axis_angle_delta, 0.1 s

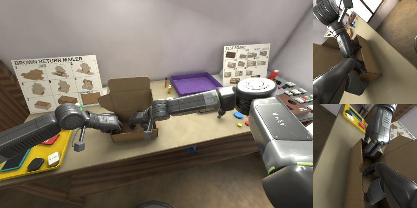R 485 -27 18, 15 -6 -99, 51 86 3, 49, tips 13 18 123, 23 82 125, 6 83 125, -10 40 65, -21 39 58. L 480 102 43, 29 6 -96, -10 99 3, 4, tips 16 -40 122, 23 -58 124, 6 -60 124, -10 -42 57, -22 -42 51. Base. Camera 112 -18 542, 71 -18 -69, -23 -97 2

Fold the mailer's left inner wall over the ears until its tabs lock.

right position: -0.2 -0.6 -1.5; rotation: -0.83 0.51 -0.22 1.5; gripper: 5.7; thumb: 0.1 -0.8 0.1; index: 0.0 0.1 0.1; middle: 0.0 -0.1 0.0; ring: 0.0 0.0 0.0; little: 0.0 0.0 0.0
left position: 0.0 0.0 -0.9; rotation: 0.53 0.66 0.54 0.2; gripper: 0.0; thumb: 0.3 -2.6 -1.3; index: -0.2 1.1 -0.4; middle: -0.1 1.4 -0.6; ring: -0.1 -0.1 -0.1; little: 0.1 0.1 0.0
base: 0.0 0.0 0.0
